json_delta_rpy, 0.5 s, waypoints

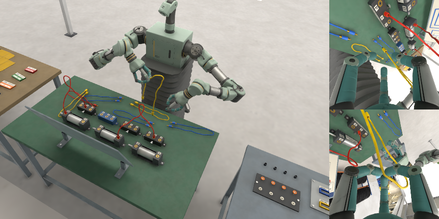R 414 62 385, 5 70 -71, -45 65 61, 7, tips 0 -12 132, 10 4 132, -10 6 132. L 397 208 231, 21 -58 -79, 95 -7 31, 41, tips 0 28 146, 25 -14 147, -25 -15 146. Base. Camera 1334 586 1234, -64 -28 -71, -45 89 6

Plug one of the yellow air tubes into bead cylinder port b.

{"right": {"position": {"x": 0.2, "y": -0.1, "z": 0.1}, "grip": 0.00, "thumb": {"thumb_x": 0.0, "thumb_y": 3.1, "thumb_z": -1.8}, "index": {"index_x": -5.5, "index_y": -1.9, "index_z": -2.8}, "middle": {"middle_x": 5.4, "middle_y": -3.0, "middle_z": -3.5}}, "left": {"position": {"x": -0.1, "y": 0.2, "z": 0.0}, "grip": 0.28, "thumb": {"thumb_x": 0.0, "thumb_y": 0.1, "thumb_z": 0.0}, "index": {"index_x": 0.0, "index_y": 0.1, "index_z": 0.1}, "middle": {"middle_x": -0.1, "middle_y": 0.0, "middle_z": -0.2}}, "base": {"forward": 0.0, "left": -0.1, "turn_left": 0.0}}
